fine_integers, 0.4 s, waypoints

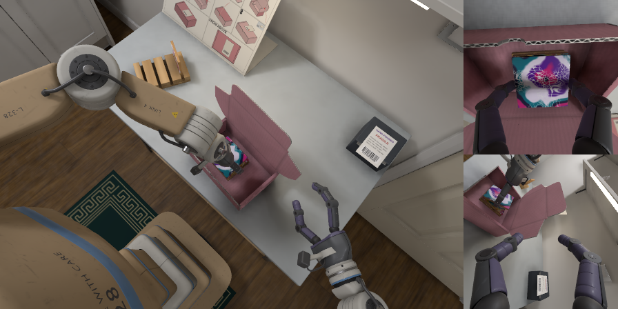R 472 -181 1063, 50 83 -24, 47 -3 88, 59, tips 0 -38 146, 0 38 147. L 471 50 889, 31 -3 -95, 11 99 0, 84, tips 0 53 146, 0 -48 147. Base. Camera 256 -121 1670, 27 20 -94, 67 -74 4
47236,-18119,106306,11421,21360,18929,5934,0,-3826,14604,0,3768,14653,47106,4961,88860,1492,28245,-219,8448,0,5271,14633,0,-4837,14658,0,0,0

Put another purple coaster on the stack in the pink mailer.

47231,-18122,106286,11424,21366,18934,5978,0,-3847,14606,0,3795,14656,47652,4870,87107,1480,28214,-245,6952,0,3970,14637,0,-3059,14554,-3,0,1
